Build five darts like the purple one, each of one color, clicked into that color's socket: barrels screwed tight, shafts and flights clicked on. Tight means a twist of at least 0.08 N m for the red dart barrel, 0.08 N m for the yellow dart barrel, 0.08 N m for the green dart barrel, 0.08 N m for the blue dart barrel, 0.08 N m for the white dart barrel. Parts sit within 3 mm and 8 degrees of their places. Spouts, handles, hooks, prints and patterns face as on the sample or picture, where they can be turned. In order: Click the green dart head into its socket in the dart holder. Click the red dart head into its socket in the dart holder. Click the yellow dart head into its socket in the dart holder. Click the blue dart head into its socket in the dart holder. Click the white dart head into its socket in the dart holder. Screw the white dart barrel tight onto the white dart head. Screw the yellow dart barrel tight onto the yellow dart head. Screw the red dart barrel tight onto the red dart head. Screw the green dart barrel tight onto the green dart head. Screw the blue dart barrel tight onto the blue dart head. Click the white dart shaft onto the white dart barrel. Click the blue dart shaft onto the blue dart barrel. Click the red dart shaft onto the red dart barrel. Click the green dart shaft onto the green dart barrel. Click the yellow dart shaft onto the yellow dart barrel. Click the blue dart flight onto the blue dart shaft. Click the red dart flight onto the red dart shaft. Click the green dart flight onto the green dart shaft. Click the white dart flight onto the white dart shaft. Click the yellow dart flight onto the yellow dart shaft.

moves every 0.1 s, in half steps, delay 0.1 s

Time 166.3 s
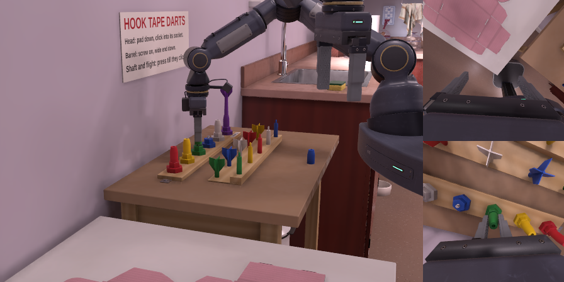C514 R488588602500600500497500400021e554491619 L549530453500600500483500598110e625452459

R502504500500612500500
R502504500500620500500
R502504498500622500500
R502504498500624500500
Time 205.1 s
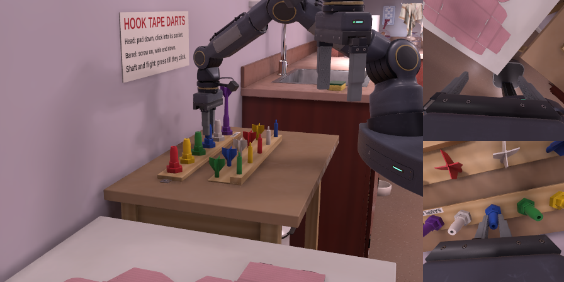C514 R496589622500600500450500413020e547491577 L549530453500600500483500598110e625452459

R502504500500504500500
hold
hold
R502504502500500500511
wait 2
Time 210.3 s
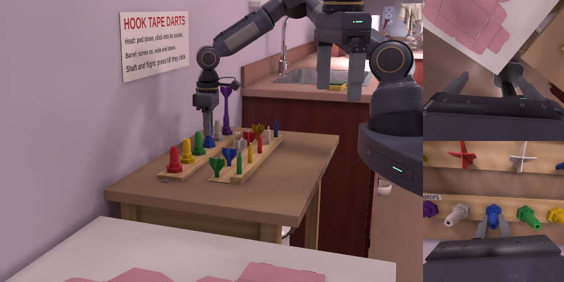C514 R496589622500600500464500407021e561488627 L549530453500600500483500598110e625452459

R502500500500620500500
R502500500502620500500
R502500500502620500500
R502500498500622500500
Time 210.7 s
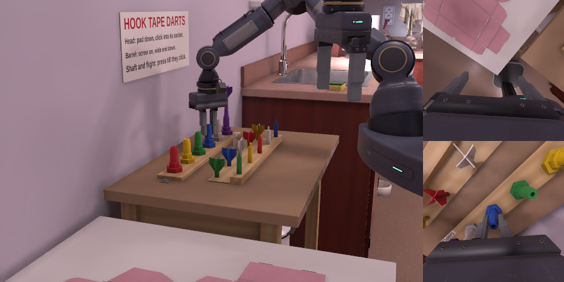C514 R496589623500600500410500457021e560485623 L549530453500600500483500599110e625452459

R502500498500620500500
R502500498500622500500
R502500500500622500500
R500500500500620500500
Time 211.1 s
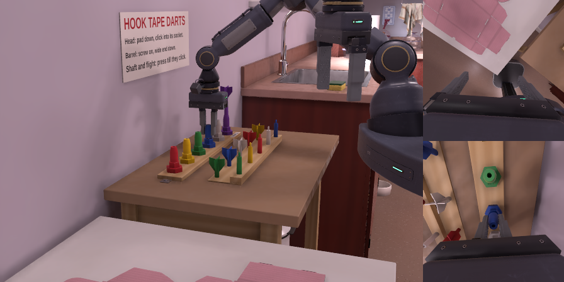C514 R496589623500600500410500544021e558483617 L549530453500600500483500599110e625453459

R500500500500622500500
R500500500500622500500
R500500500500622500500
R500500500500620500500
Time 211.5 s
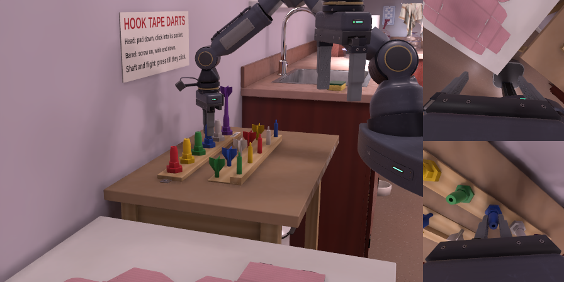C514 R496589622500600500478500598021e556482610 L549530453500600500483500598110e625453459

R500500500500622500500e485500458
R500500500502620500500
R500500502502620500500
R500500502500620502500
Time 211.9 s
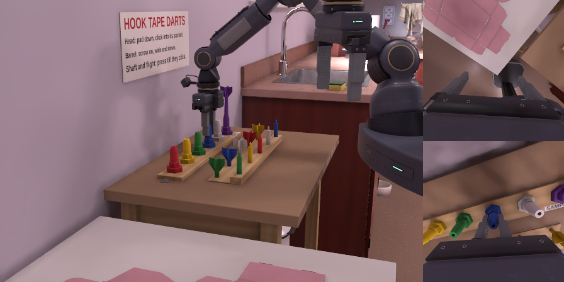C514 R496589622500600500562500578021e554482602 L549530453500600500483500598110e625452459

R500500502500622502500
R500500502500622500500
R500500502500620500500
R502500502502622500500
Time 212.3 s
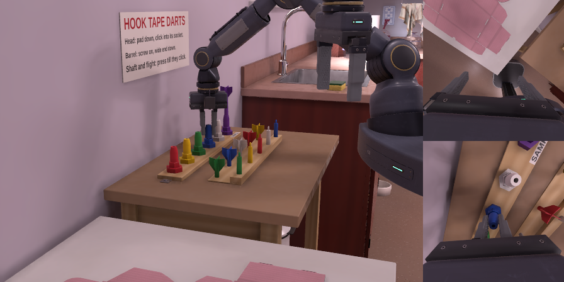C514 R496589622500600500600500502021e551483594 L549530453500600500483500598110e625452459

R502500502502620500500
R502500502500620502500
R502500502500622502500
R502500502502622500500
